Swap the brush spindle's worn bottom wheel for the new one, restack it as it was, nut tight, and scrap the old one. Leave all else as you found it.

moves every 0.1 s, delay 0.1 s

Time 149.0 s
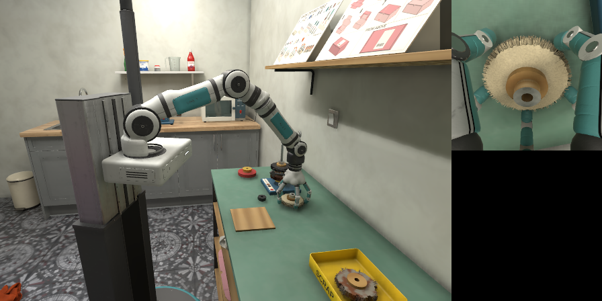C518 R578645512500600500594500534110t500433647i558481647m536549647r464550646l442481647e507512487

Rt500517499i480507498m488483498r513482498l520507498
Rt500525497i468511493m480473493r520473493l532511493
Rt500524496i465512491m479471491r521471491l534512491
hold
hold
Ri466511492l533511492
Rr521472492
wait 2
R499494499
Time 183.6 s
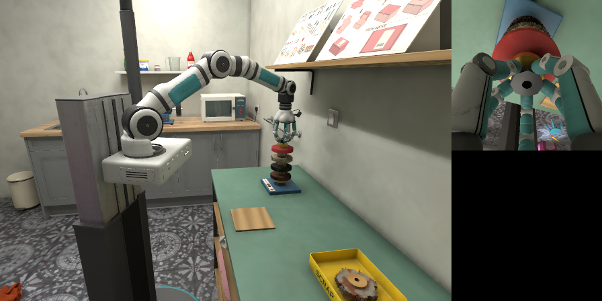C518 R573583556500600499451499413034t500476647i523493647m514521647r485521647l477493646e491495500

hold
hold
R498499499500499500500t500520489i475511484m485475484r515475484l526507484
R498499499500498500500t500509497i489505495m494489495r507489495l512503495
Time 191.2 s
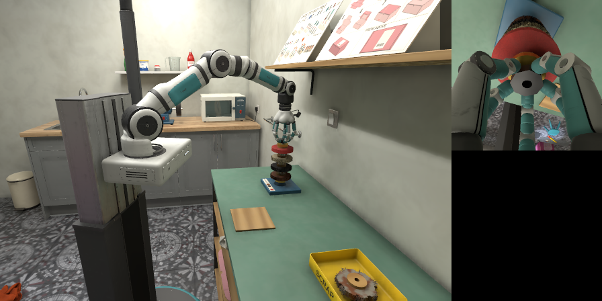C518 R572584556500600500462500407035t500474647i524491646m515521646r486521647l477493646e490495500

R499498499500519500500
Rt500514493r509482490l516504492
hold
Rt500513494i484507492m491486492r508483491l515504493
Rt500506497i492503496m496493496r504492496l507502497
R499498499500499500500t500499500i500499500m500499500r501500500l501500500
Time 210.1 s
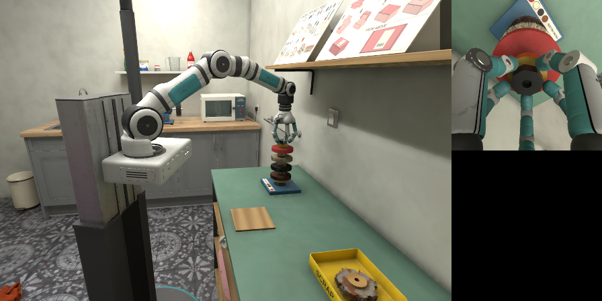C518 R573585556500600500490500600043t500471646i528491647m517524647r483524647l472491647e491495500

R499499499501524500500t500505500i500500499m497495500r504495500l505502500
R499499499501542500500t500501500i498501499m499499499r501498499l502500499
R498499499500552500500t500508496i486505494m492490494r507489494l513503494
R498499499500554500500t500516491i475508487m484481486r514480486l523506487
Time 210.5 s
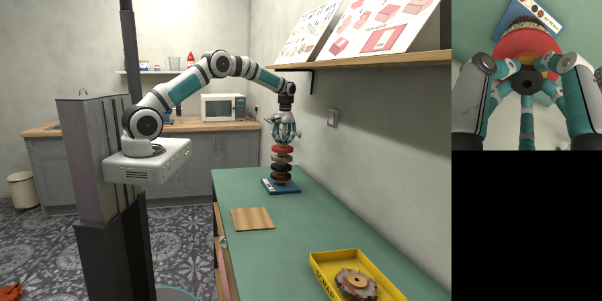C518 R573585556500600500525500597036t500474647i527491647m516521648r485521648l474493647e491495500

R498499499500554500500t500522487i469510480m480475480r518473479l531508480
R498498499500554500500i470509481m481476481r518474480
R498498499500554500500l530507481
R498498499501554500500i471508482
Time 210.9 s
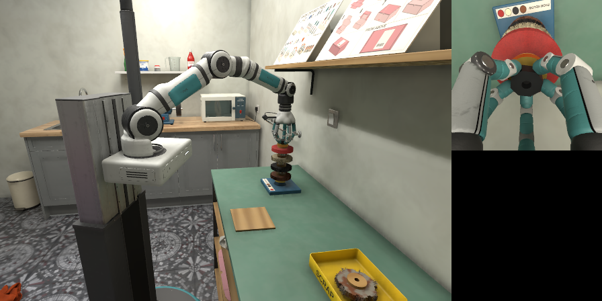C518 R572585556500600500586500551033t500475646i524493646m515519646r485519646l476493646e491495500

R498498499501553500500
R498498499500553500500
R498498499500554500500
R498498499500553500500
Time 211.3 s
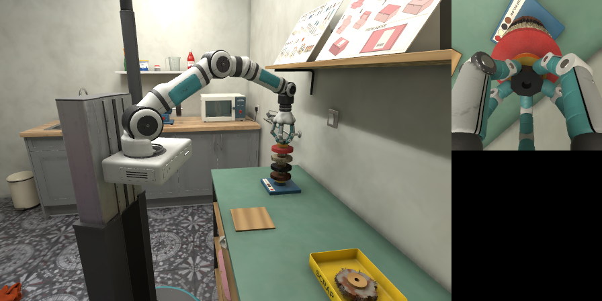C518 R572585556500600500597500475033t500476646i524493646m515519646r485519646l476493646e491495500

R498498499500546500500
R499498499500537500500m479478481l530504482
R499498500501527499500
R499498500501520499500i471511482m476480481r514473481l530501482
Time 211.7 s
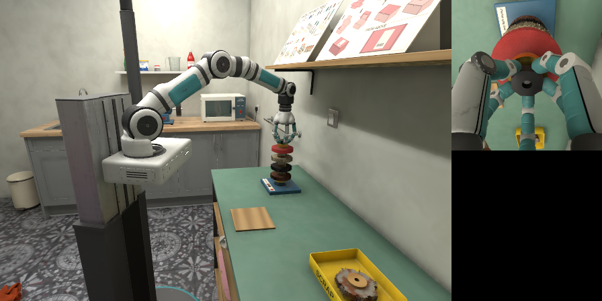C518 R572585556500600500561500421033t500475646i524491646m517518646r488521646l476496646e491495500

R499497500500512500500i472514482m474481481l530498482
Ri472516482m471483481r509471482l531495483
hold
Ri473518482m469484481r507470482l531493482
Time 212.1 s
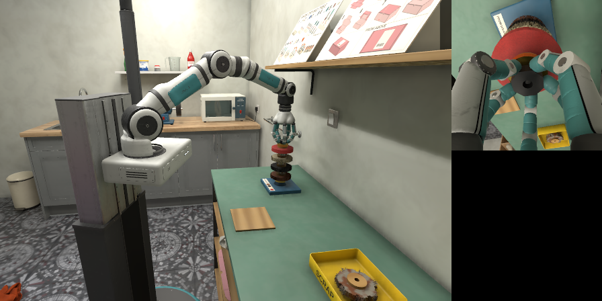C518 R572585556500600500547500412033t500475646i523488646m520516646r492522646l476498645e491495500

Rt500516492i478511488m477484486r509477487l526498487
R500497500500501500500t500506498i492505497m492495497r502491497l509499497
R500497500500500500500t500499500i499500500m500501500r500501500l500501500
R500498500500499499500i501500500l499500500
R499498500500498499500t500500499m500500499r500500499l500499499
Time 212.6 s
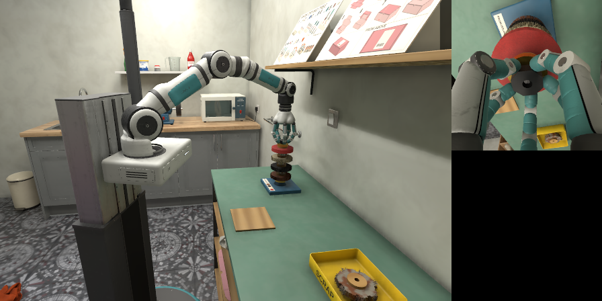C518 R572585556500600500548500412037t500473647i524487647m521517647r491524647l474499646e491495500

R499498499500497500500t500500499i501500499m500500499r500500499
R499497499500497500500t500497499i503499499m502502499r499501499l499498499
R499493499500498500500t500493500i507499500m503507500r493505499l495494500
R498487499t500489501i510500501m503511501r489508500l490492500
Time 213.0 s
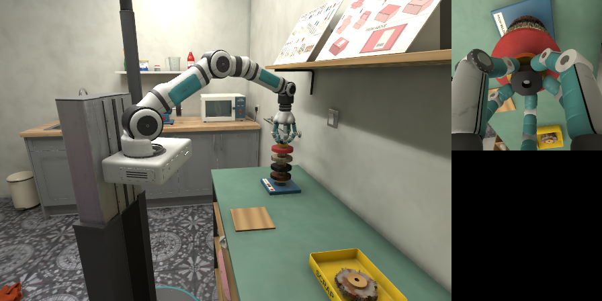C518 R572585556500600500552500414041t500471646i526487646m522518646r489525646l472497646e491495500

R497481497t500488501i512500501m503513501r488508501l488491501
R494479495t500489500i512499500m503512500r490508500l489493500
R486485490t500489500i512498500m504511500r492508500l490495500
R476492484t500489500i512497500m505511500r492509500l490496500
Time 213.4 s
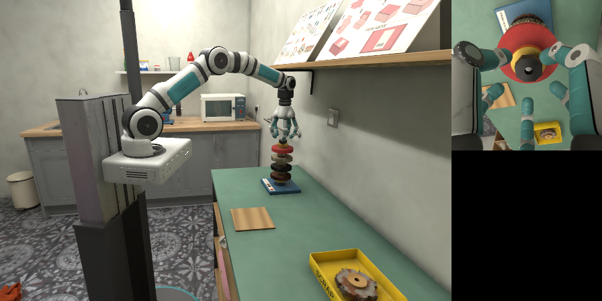C518 R571578555500600500552500414068t500457646i539487647m525532646r477534646l460488646e489492499

R467496477t500491500i509497500m505509500r493508500l491497500
R460498472t500495500i506498500
R457497470r498502500
R458494471
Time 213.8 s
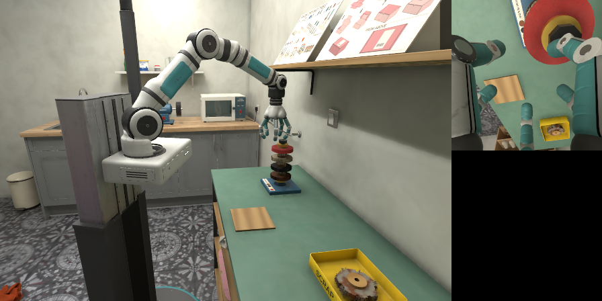C518 R557577545500600500552500414089t500447646i549484647m531542646r469543646l451484646e479479492

R464487476
R470481482
R480482489
R488487494
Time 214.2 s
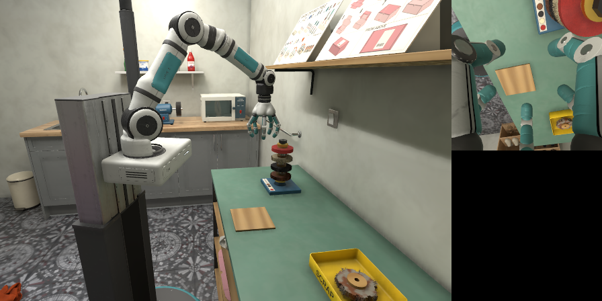C518 R544572536500600500552500414089t500447646i550483647m531543646r469543646l450484646e466467484

R495493497
hold
hold
hold
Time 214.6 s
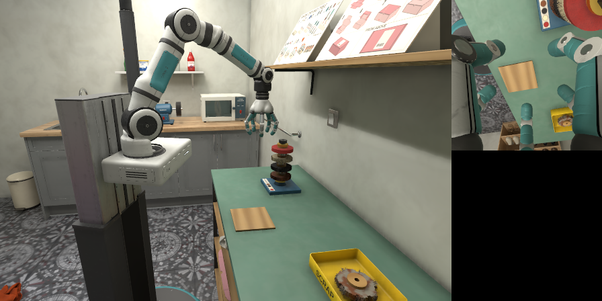C518 R541569535500600500552500414089t500447646i550483647m531543646r469543646l450484646e464465482

hold
hold
hold
hold
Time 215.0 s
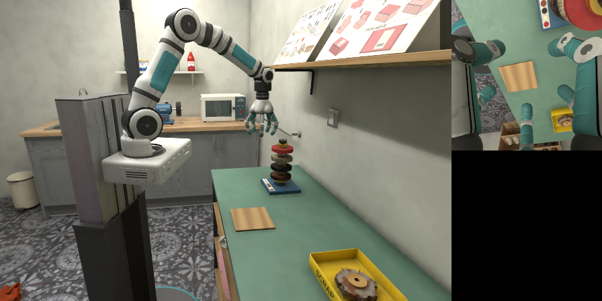C518 R541569535500600500552500414089t500447646i550483647m531543646r469543646l450484646e464465482

hold
hold
hold
hold
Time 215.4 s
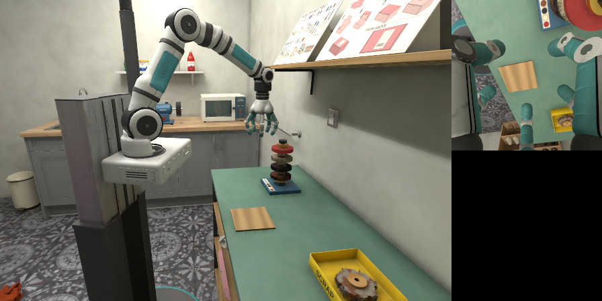C518 R541569535500600500552500414089t500447646i550483647m531543646r469543646l450484646e464465482

done
